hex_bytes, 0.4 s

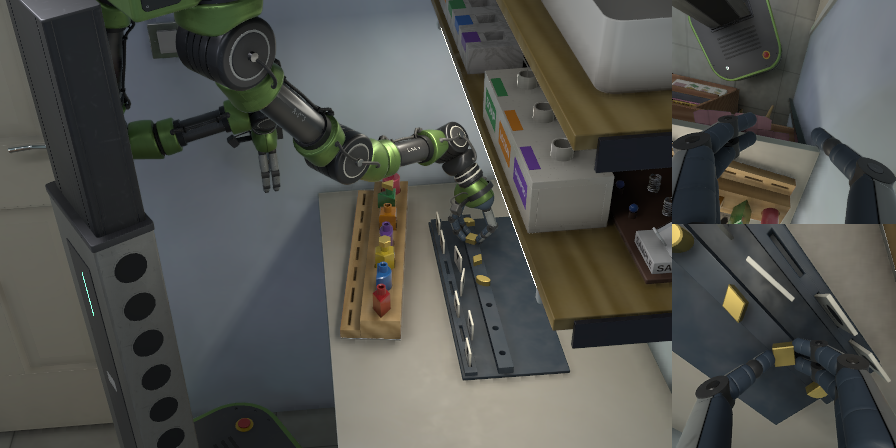R 243 1262 1676, 0 100 0, -83 0 56, 18, tips 0 -17 145, 12 17 147, -12 18 146. L -220 1169 1813, 0 100 0, -19 0 98, 60, tips 0 39 145, 12 -38 146, -12 -38 146. Base. Camera 2108, -3 59 81, 100 5 0

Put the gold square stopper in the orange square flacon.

8BF9E55C37EB8196A0FA2800800800800800800800800800800800800800800800864800800800800800800800800800800800800
